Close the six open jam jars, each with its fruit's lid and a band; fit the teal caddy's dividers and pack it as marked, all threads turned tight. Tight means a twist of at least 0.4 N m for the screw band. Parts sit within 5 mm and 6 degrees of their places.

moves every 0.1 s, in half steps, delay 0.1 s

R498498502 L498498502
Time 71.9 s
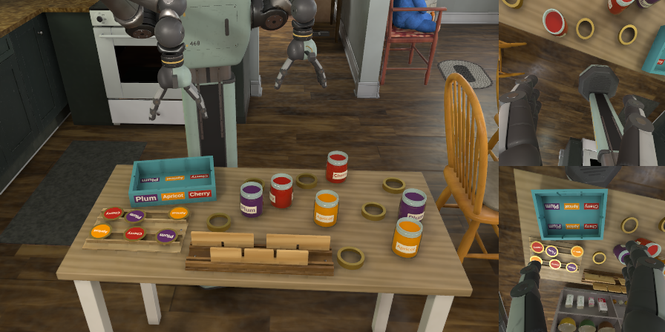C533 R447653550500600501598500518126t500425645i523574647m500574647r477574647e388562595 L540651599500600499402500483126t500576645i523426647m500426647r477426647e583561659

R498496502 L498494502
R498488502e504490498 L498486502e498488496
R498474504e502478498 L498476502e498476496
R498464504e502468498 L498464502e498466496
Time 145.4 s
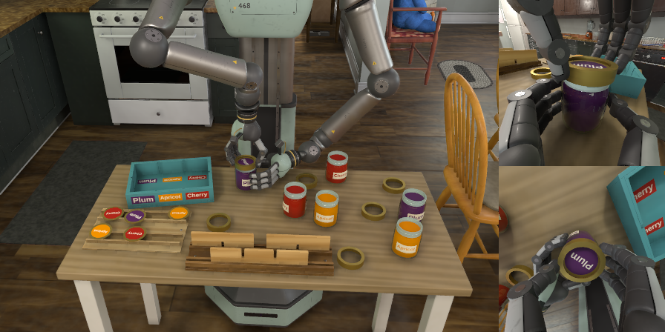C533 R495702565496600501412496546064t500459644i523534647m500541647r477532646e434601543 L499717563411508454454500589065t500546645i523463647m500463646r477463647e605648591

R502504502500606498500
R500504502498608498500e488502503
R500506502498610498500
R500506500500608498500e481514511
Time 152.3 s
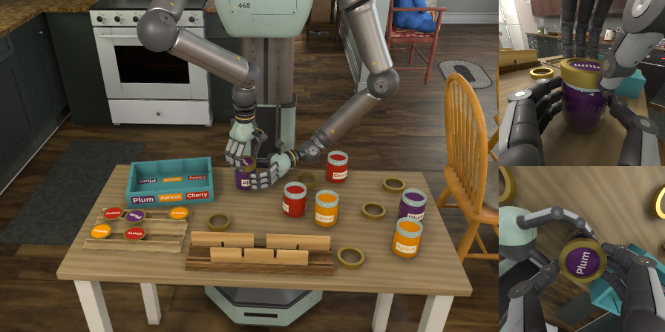C533 R494703565498600497425497434064t500461644i523537647m500542647r477533646e442589538 L499716563411508455454499589065t500546645i523463647m500463646r477463647e604648591

R502498500500592498500
R502498500500592498500
R500500500500596500500
R502500500500596500500
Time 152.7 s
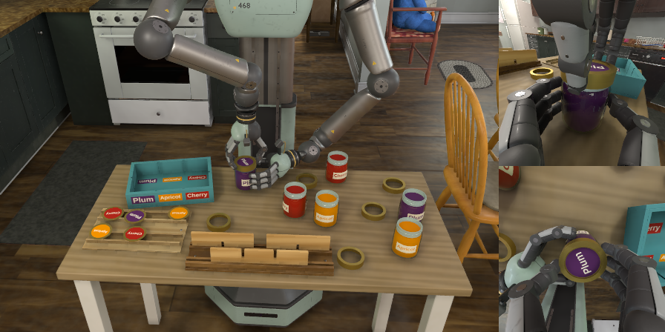C533 R495703565497600499400497498064t500461645i523537647m500542647r477534646e438595540 L499716563411508455454500589065t500546645i523463647m500463646r477463647e604648591

R502500500500594500500
R500498500500594498500
R500498500498592498500
R500500500498576500500
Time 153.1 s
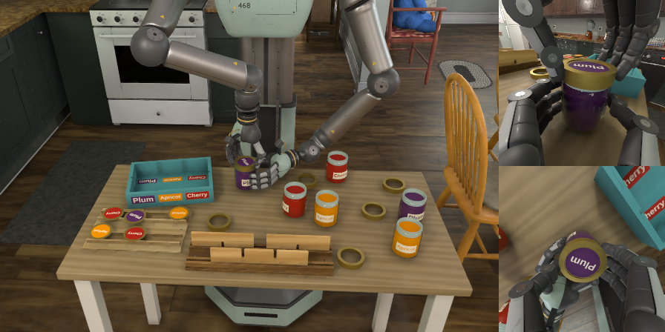C533 R495704564497600502423496564064t500461645i523537647m500542647r477533646e435600542 L499716563411508455454500589065t500546645i523463647m500463646r477463647e604648591

R500500500500556500500
R500498500500532498500
R500498502
hold
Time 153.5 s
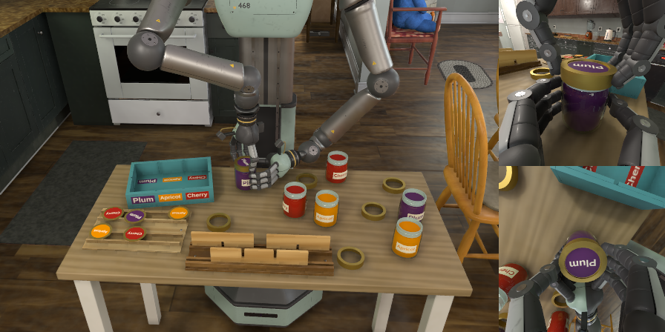C533 R495704564498600504457496590064t500461645i523537647m500542647r477533646e432603544 L499717563411508455454500589065t500546645i523463647m500463646r477463647e604648591

R500498502498500500500
hold
hold
R500498500500542498500e492502504
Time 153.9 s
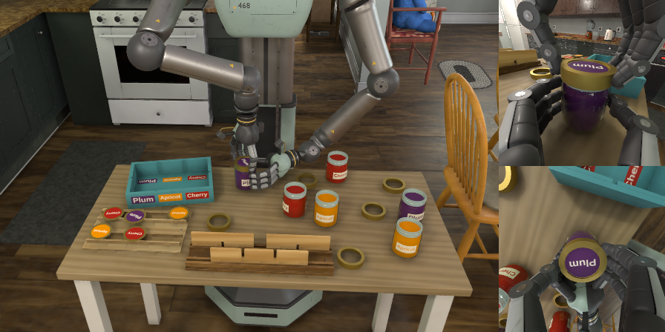C533 R495704564498600503458496591064t500461645i523537647m500542647r477533646e432603544 L499717563411508455454500589065t500546645i523463647m500463646r477463647e604648591

R500498500500578498500e492492500
R498498502498558500500
R500498502498522500500e502492496
hold
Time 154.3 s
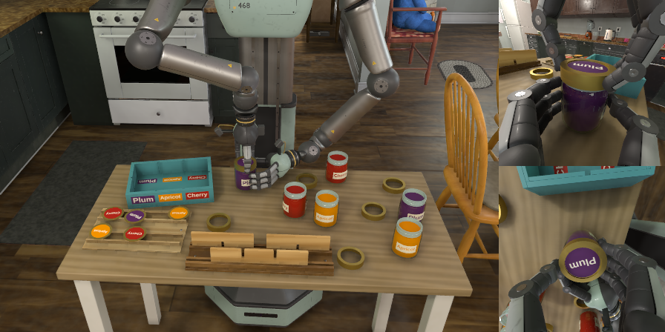C533 R495704564499600504493496600064t500461645i523537647m500542647r477534646e431602544 L499717563411508455455500589065t500546645i523463647m500463646r477463647e604648591

hold
R500498502500518500500
R500498500498530500500
R500498500498524498500
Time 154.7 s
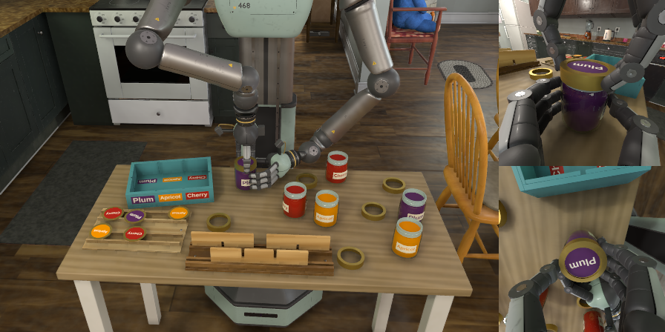C533 R495704564499600504498496600064t500461645i523537647m500542647r477534646e432602544 L499717563411508456456500590065t500545644i523463647m500463647r477463647e605648591

Lt500463492i500524495m500524494r500524495
R500498502
hold
Lt500472495i500519497m500518496r500519497
R500498502498500500500 Lt500490499i500506499m500506499r500506499
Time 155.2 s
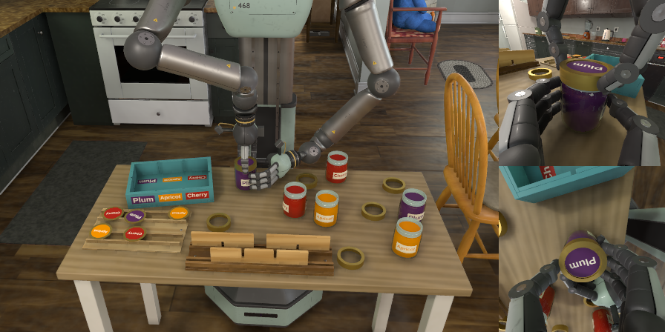C533 R495704564500600504507496600064t500461645i523537647m500542647r477533646e430603544 L499716563410508457456500590065t500545644i523463647m500463647r477462647e605647590

R500500502498494500500 Lt500501500i500499500m500499500r500499500
hold
Li500499500m500499500r500499500
R500500504500502500500 Lt500501500
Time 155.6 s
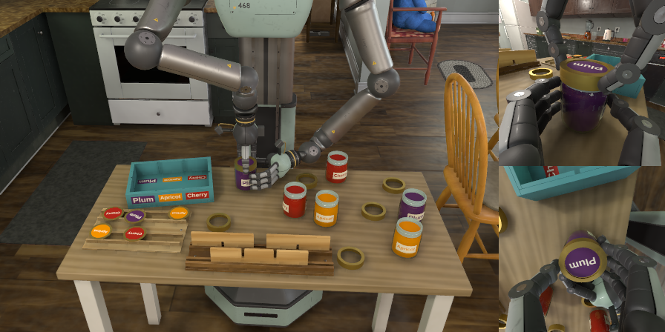C533 R495704564499600504503496600064t500461644i523537647m500542647r477533646e431602544 L499716563411508455455500589069t500547644i523461647m500461647r477460647e604648591

R500498504 L500500504t500502500i500497500m500498500r500498500
R500492502 L508498506t500506501i500491500m500491500r500492500
R498484502 L519498511t500509500i500488499m500488499r500487499
R498472502 L535496520t500509500i500489499m500488499r500488499
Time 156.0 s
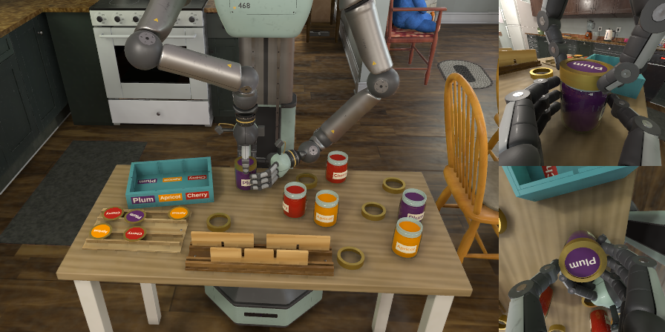C533 R495704564499600504504496600064t500461645i523537647m500542647r477533646e431602544 L499716563411508455454500589074t500549644i523457647m500458647r477458647e605648592

R500464502e505464486 L543494524t500505500m500493500r500493499
R500466502e511456483 L537494522t500501501
R500474502e511470489 L525496515
Re504484494 L512498509t500499500
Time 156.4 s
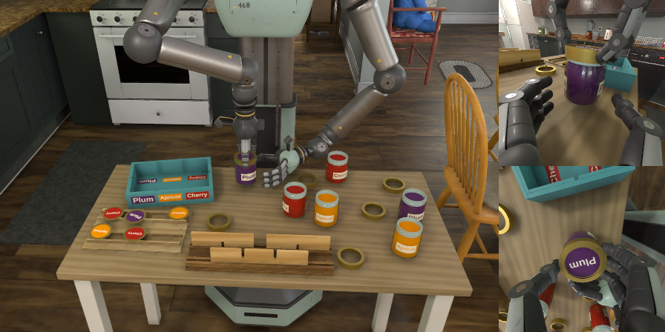C533 R495698564500600503504497600064t500461645i523537647m500542647r477533646e432596542 L507716567411509454454500589092t500556645i523447647m500446647r477447646e610645594

hold
L498500502
hold
hold
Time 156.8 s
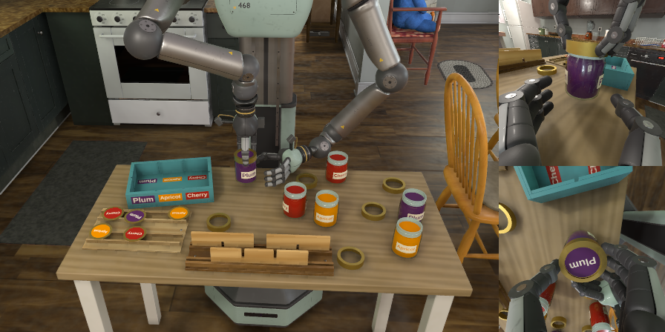C533 R495696564499600504504496600064t500461645i523537647m500542647r477533646e432594541 L509715568411508454454500589091t500555645i523447647m500446647r477446646e611645594

R503496490 L502488504t500498500i500502500m500501500r500502500
R505496476 L506474502500500498500i500501500m500499500r500501500
R513496451 L512448495498500492500t500492500i500504500m500504500r500505500
R518498429 L519428483497502482500t500499500i500502500m500501500r500502500e565438450
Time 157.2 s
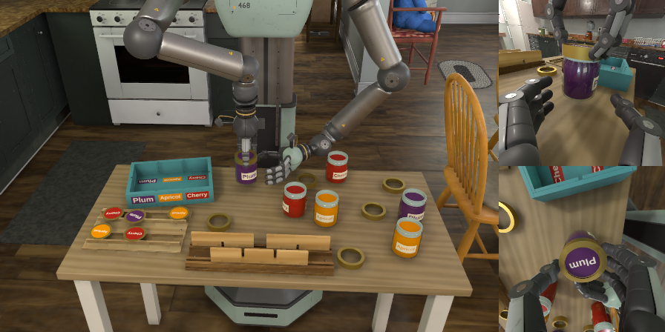C533 R496696561500600504504496600064t500461645i523537647m500542647r477533646e432594541 L509713568411509455454500589090t500554645i523448646m500446647r477447646e614643593

R521498413500502500500 L532426464496504464500t500498500i500502500m500504500r500502500
R523500405 L545438448495508450500t500492500i500506500m500505500r500505500
R524500401498502500500 L553456439495514438500t500501500i500501500m500501500r500501500
R523498403498502500500 L558472433496518432500t500498500i500502500m500502500r500502500
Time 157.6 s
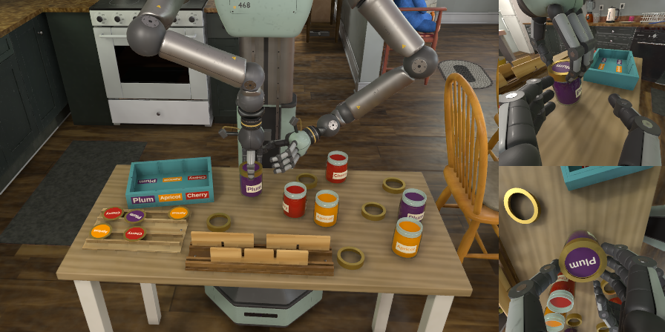C533 R500697543499600504505496600064t500461645i523537647m500542647r477533646e436592539 L516699560415530456458513590083t500550645i523451646m500450647r477450646e630626582

R523500407498502500500 L560484431498524430500t500503500i500498500m500499500r500498500
R521506411 L560488431500528430500e519404443
R514514435 L558490431502530434500e498418432
R506520462 L556494433506530436500
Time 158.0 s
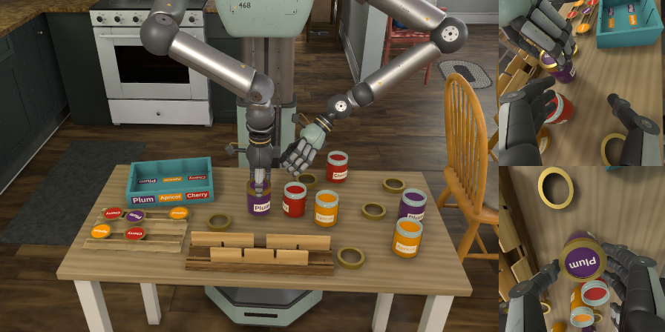C533 R506699521499600504506496600064t500461645i523537647m500542647r477533646e445591538 L530696545435569468486530594082t500550645i523451646m500451647r477451646e640603571

R501520484 L556494431507532438500
R498518498t500534490i500481496m500477496r500485497 L556492427511534439500
R498510504500502500500t500516497i500491499m500490499r500493499 L558494427515536439500e408448391
Rt500499500i500500501m500500501r500500501 L554494427519536441500
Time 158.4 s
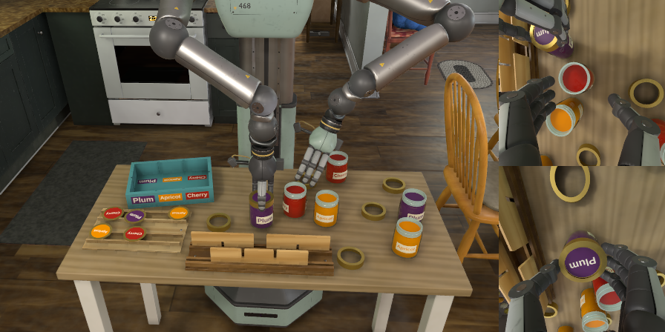C533 R507704516499600504506496600064t500461644i523537647m500542647r477533646e449593538 L543695530466593484522525594083t500551645i523451646m500450647r477450646e632590554

R498498504i500501500m500501500r500501500 L543494442519528453500
Ri500501500 L526494463514518469500
Rt500501500i500501500m500501500r500501500 L513498485509510482500
Rt500499500i500502500m500502500r500502500 L502498496
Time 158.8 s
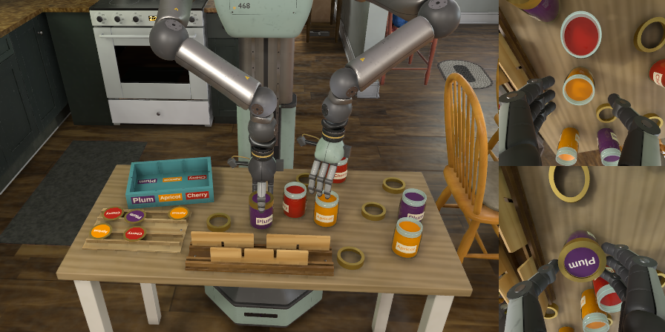C533 R507704515499600504507496600068t500458645i523538647m500544647r477534647e449593538 L554693518497600499546502589083t500551645i523451646m500450647r477450646e615582539

Rt500496500i500507500m500505500r500508500
Rt500492500i500510500m500508500r500514500
Rt500491500i500508500r500512500
Rt500495500m500503500r500507500
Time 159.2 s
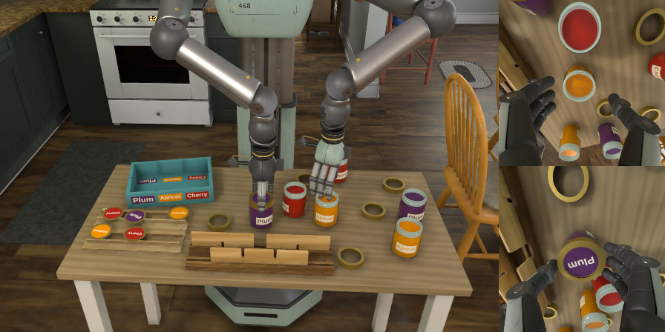C533 R507704516499600504507496600076t500454645i523544647m500548647r477541647e449594538 L554693517500600501548499588083t500551645i523451646m500450647r477450646e613582537

Rt500498500m500500499
Rt500501500m500498500 L498500504
Rm500498500
Rm500498500
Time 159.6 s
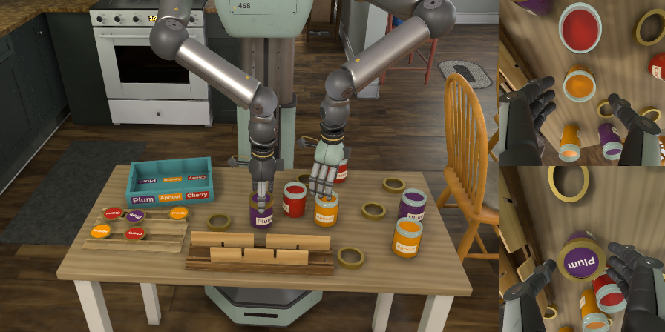C533 R507704516499600504507496600083t500450645i523548647m500550647r477548647e449594538 L554694517500600501548499588083t500551645i523451646m500450647r477450646e613582537

L498498502
hold
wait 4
R498482502 L498508500
R494468502t500501500i500499500m500498500r500499500 L498520496
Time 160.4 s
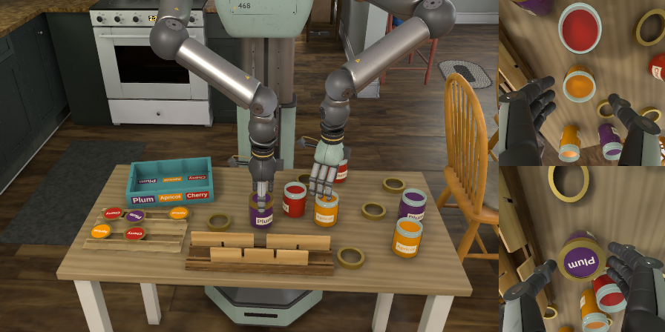C533 R507704516499600504507496600081t500450645i523548647m500549647r477548647e449594538 L554694517500600501548499588083t500551645i523451646m500450647r477450646e613582537

R480466505500498500500t500504500i500496500m500495500r500496500e478474495 L500532496
R460476508500496500500m500495500e462476498 L500540498498500500500t500497500i500502500m500502500r500502500
R431492508500494500500t500500501i500501500m500499500r500501500e438482505 L498534500t500494500i500506500m500505500r500506500
R407510511500492498500t500500501i500501500m500500501r500501500 L496520502t500491500i500509500m500508500r500509500
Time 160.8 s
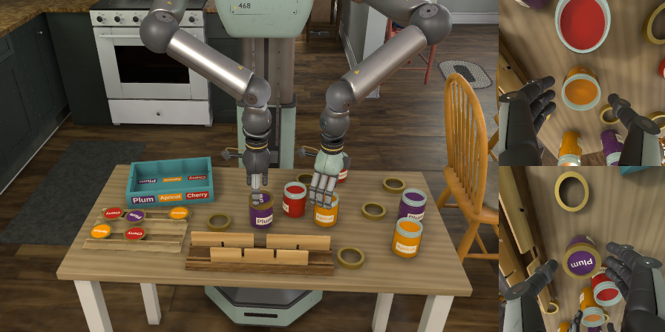C533 R501698516499600503505497600074t500453645i523545647m500545647r477545647e444589537 L554702516500600501548499588081t500550645i523452646m500451647r477451646e611586537

R397518512500492498500t500499500i500499500m500499500r500499500 L498508502t500490500i500511500m500510500r500511500
R395522514500492500500t500499500i500501500m500499500r500501500 Lt500492500i500511500m500511500r500511500
R399522514500490500500t500501500i500500499r500499500 L500498502t500494500i500512500m500512500r500512500
R401522513500490500500 Lt500493500i500512500m500512500r500512500
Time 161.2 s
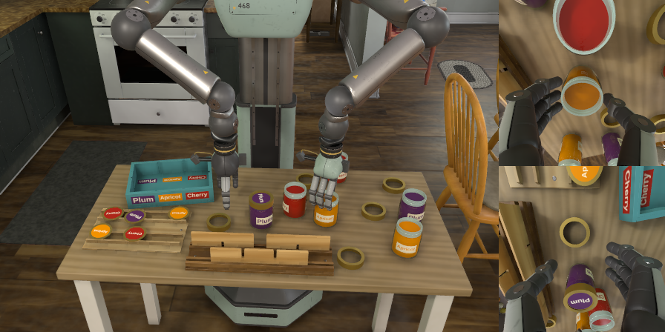C533 R479702519500600503498497600075t500452645i523546647m500544647r477546647e426588541 L554704516500600500548500588061t500541645i523464646m500462647r477463646e610588537

R399522510500492500500 Li500502500m500503500r500501500
R397522512500492500500e436494531 Lt500480496i500505499m500509498r500505499
R401520513500492500500m500499500e442490531 L500492502t500466490i500511497m500517496r500512497
R407520511500492500500 L500484500t500464488i500514496m500521495r500516496
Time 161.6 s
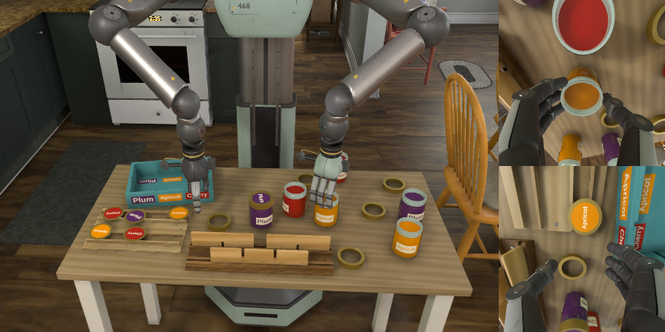C533 R457707521500600504492496600074t500453645i523546646m500544647r477545647e410587548 L554704516500600500548500588058t500538645i523470646m500462647r477468646e610588537

R431516508500494500500 L500472500t500463487i500518495m500526494r500520495
R456510508500496500500 L500464502t500464487m500527494r500521495
R480502505i500498501r500499500 L500464502
Ri500499501 L500474502
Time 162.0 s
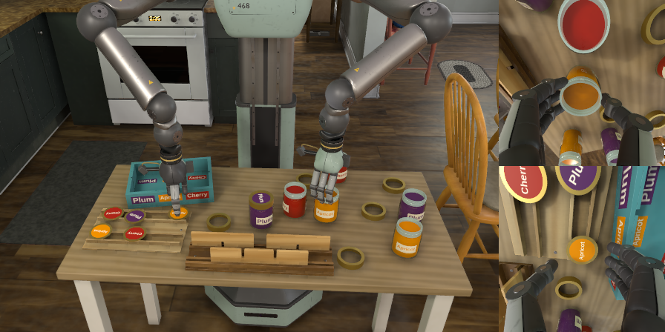C533 R443711523500600504488496599073t500453645i523546646m500544647r477545647e401586554 L554698516500600500548500588057t500536645i523471646m500462647r477468646e612586537

L500486502
hold
hold
hold
hold
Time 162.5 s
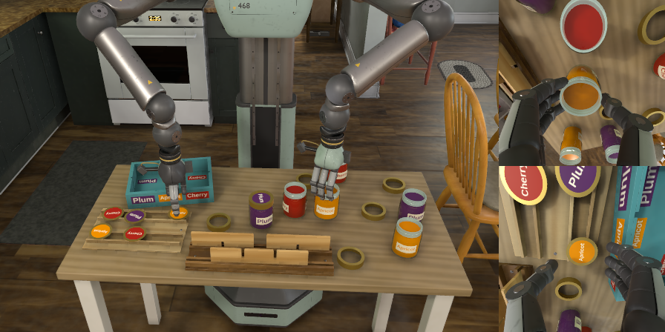C533 R443711523500600504488496599073t500453645i523545647m500544647r477545647e401586554 L554696516500600500548500588057t500536645i523471646m500462647r477468646e612584537

R502498504
R504498504 L502496504
hold
L502496502
hold
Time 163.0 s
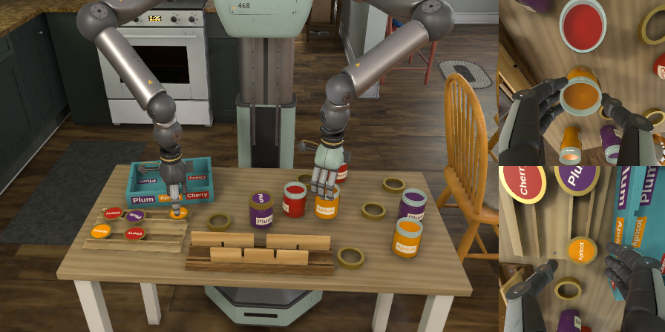C533 R444710523500600504488496599073t500453645i523545647m500544647r477545647e401586554 L554696516500600500548500588057t500536645i523471646m500462647r477468646e612584537

hold
R500510502500498500500 L501494514500506500500
R500524502500496500500 L502494532500512500500e506494502
R502540504500496500500 L503494556500520500500e510492505
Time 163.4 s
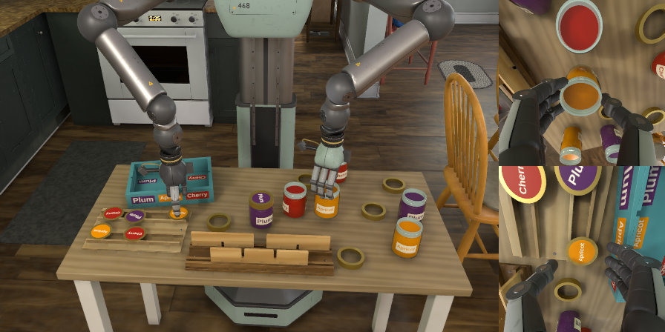C533 R444712523500600504487496599073t500453645i523545647m500544647r477545647e401587554 L554696518500600500551500586057t500536645i523471646m500462647r477468646e613584538

R500546502 L500494578500528500500e512496507
R500536502e512538505 L493494596500536500500e510504505
R500522502m500499500r500499500e504532508 L486494603500540500500e500508502
Rt500504500i500496500m500495500r500495500 L476492605500544500500e484512493
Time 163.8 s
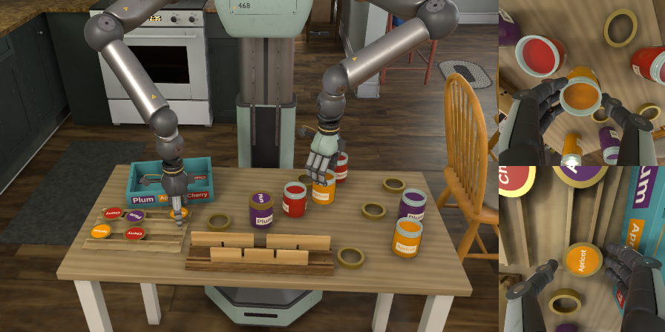C533 R444721523500600504485496599073t500453645i523545647m500544647r477545647e404594553 L554696535500600500569500572057t500536645i523471646m500462647r477468646e615584539

R500500502t500508500i500493500r500492500 L464492600500544500500e465516482
Rt500510500i500490500m500495500r500495500 L453494596502546500500e439520473
Rt500504500i500495500m500495500r500495500 L441494587500546500500e418524465
Rt500500499i500496500m500499500r500496500 L430494576500544500500e398526464
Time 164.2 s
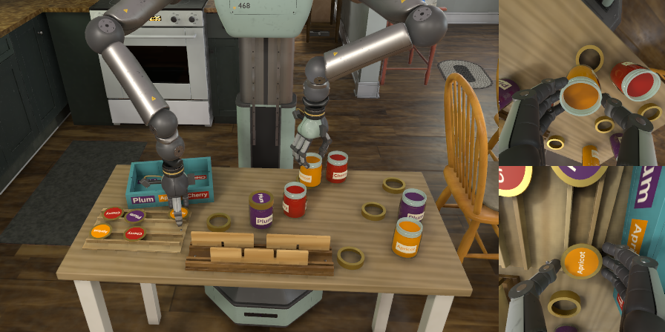C533 R444721523499600504485496599062t500459645i523538647m500539647r477539647e404595554 L545695556500600500589500545057t500536645i523471646m500462647r477468646e608587536

Ri500501500r500499500 L422496570502542500500e382526469
R500492502t500500499r500501500 L417502557500538500500
R500484502t500502500i500501500m500499500r500501500 L421510546500532500500
R500474502 L446526527500520500500
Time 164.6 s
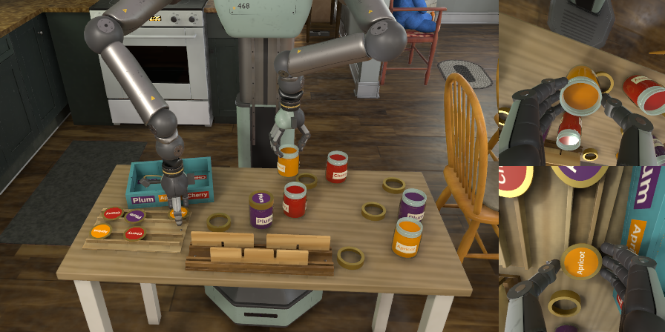C533 R444721523500600504485496599063t500458645i523537647m500539647r477537647e404595554 L528696570500600500599500516057t500536645i523471646m500462647r477468646e583594529

R502466502 L475538515500510500500
R504468502 L496534506
R504478502m500498500 L504524502t500472492i500512497m500520496r500516496
R502488502 Lt500490498i500504499m500507499r500505499
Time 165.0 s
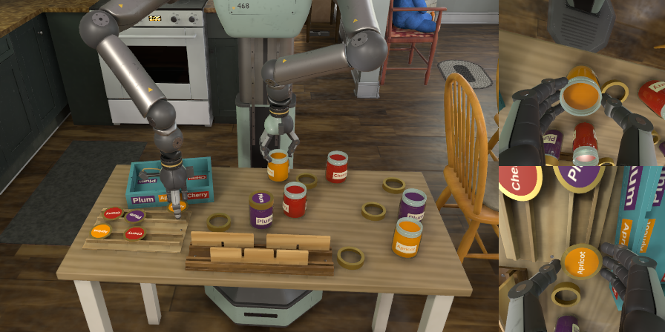C533 R444715523500600504485496599062t500459645i523537647m500539647r477537647e402592555 L522703573501600500600499509057t500536645i523471646m500462647r477468646e573601530

Lt500501500i500499500m500499500r500499500
hold
Li500499500m500499500r500499500
Lt500499500i500499500m500499500r500499500
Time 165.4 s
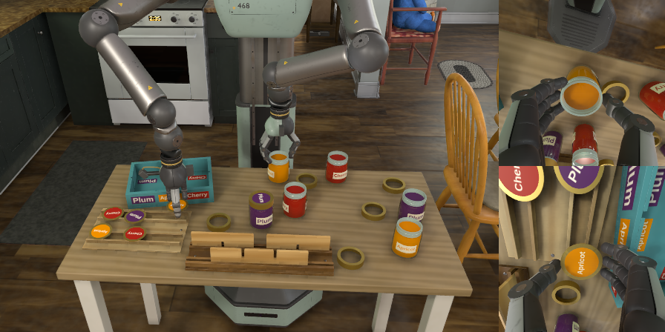C533 R444714523500600504485496599062t500459645i523537647m500539647r477537647e401591555 L522704573500600500600500509061t500539645i523470646m500460647r477467646e574602531

Lt500502500i500497500m500497500r500497500
Lt500506500i500490500m500494500r500491500
Lt500510500i500484500m500491500r500488500
L502498502i500488500m500494500r500491500
L502498500t500504500i500493500m500497500
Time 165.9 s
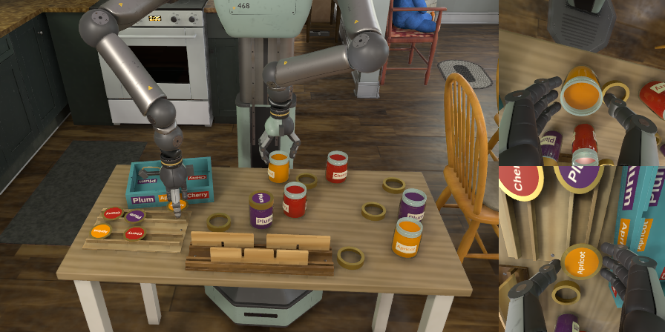C533 R444714523500600504485496599062t500459645i523537647m500539647r477537647e401591555 L522704573500600500600500509074t500545645i523458646m500453647r477457647e574602531

Lm500501500
Lm500502500
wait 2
R506484504500502500500 L502482502
R512470509500510500500 L506464502t500502500i500498500m500499500r500497500
